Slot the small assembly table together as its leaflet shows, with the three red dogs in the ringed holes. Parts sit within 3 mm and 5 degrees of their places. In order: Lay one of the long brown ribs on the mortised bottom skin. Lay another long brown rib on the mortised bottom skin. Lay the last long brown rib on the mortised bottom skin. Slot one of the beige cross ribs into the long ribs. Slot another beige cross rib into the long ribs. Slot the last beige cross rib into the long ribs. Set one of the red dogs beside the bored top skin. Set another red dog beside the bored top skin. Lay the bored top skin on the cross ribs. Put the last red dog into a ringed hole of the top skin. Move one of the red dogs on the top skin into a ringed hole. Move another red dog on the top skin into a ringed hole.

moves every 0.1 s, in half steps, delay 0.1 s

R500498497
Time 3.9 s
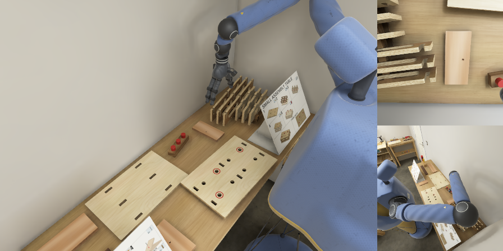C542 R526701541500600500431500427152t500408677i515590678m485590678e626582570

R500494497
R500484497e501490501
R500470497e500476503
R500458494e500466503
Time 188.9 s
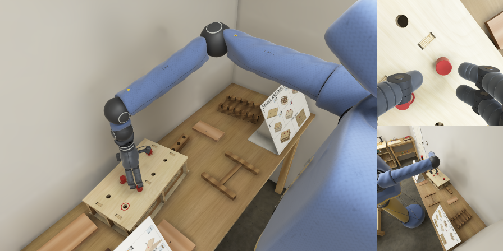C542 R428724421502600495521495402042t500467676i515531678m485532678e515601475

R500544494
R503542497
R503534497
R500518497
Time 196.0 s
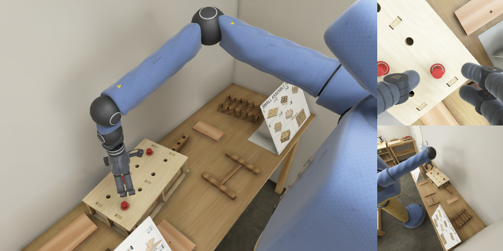C542 R426702401500600498521498402050t500463677i515535678m485536678e508582464

hold
hold
hold
hold
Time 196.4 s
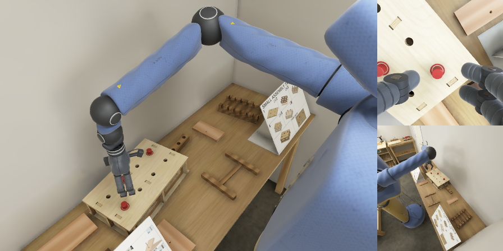C542 R426702401500600498521498402050t500463677i515535678m485536678e508582464

hold
hold
hold
hold
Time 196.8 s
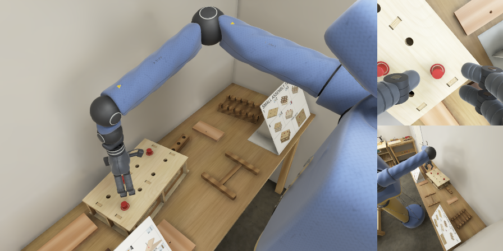C542 R426702401500600498521498402050t500463677i515535678m485536678e508582464

done
